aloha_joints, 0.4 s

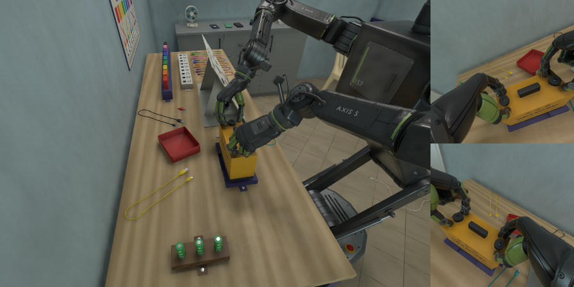R joints 111 39 -119 110 68 -39 81, 510 -72 139, -7 31 -95, 99 16 -2, 34, tips 16 23 124, 24 71 125, 7 74 125, -10 41 62, -22 40 58. L joints 103 38 -107 114 56 -59 98, 508 68 140, 2 -29 -96, -100 -6 0, 32, tips 16 -23 124, 23 -71 125, 7 -71 125, -10 -41 63, -22 -40 57. Torso joints 376. Base. Camera 671 503 566, -13 -73 -67, -98 18 0
[1.793, 0.666, -1.876, 1.984, 0.985, -1.023, 1.705, 0.34, 0.016, -0.023, 0.124, 0.023, -0.071, 0.125, 0.007, -0.071, 0.125, -0.010, -0.041, 0.063, -0.022, -0.040, 0.057, 1.941, 0.680, -2.084, 1.914, 1.194, -0.689, 1.422, 0.36, 0.016, 0.023, 0.124, 0.024, 0.071, 0.125, 0.007, 0.074, 0.125, -0.010, 0.041, 0.062, -0.022, 0.040, 0.058, 0.376, 0.000, 0.000, 0.000]

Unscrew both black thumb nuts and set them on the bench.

[1.801, 0.724, -1.914, 1.807, 1.485, -0.667, 0.790, 0.34, 0.016, -0.024, 0.124, 0.024, -0.070, 0.125, 0.007, -0.071, 0.125, -0.010, -0.040, 0.065, -0.021, -0.040, 0.059, 1.901, 0.487, -1.997, 1.971, 1.027, -1.277, 2.270, 0.36, 0.016, 0.023, 0.124, 0.023, 0.071, 0.125, 0.006, 0.074, 0.126, -0.010, 0.041, 0.065, -0.022, 0.040, 0.059, 0.376, 0.000, 0.000, 0.000]
